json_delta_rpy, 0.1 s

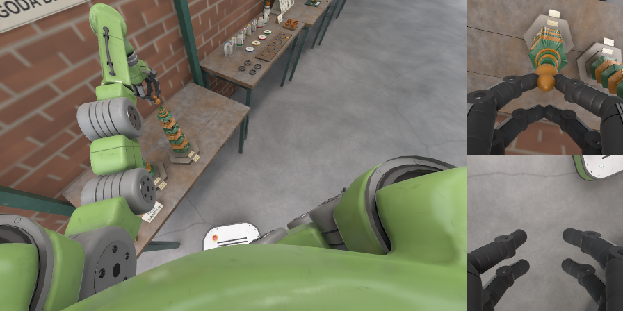R 168 -504 275, 0 0 -100, 35 93 0, 36, tips 18 -26 147, 18 26 147, -18 26 146, -18 -26 146. L 684 256 451, 2 -2 -100, -87 49 -3, 11, tips 18 14 146, 18 -13 146, -18 -7 143, -18 5 144. Base. Camera 96 -11 908, 48 -7 -87, -15 -99 0

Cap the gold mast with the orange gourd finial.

{"left": {"grip": 0.00}}
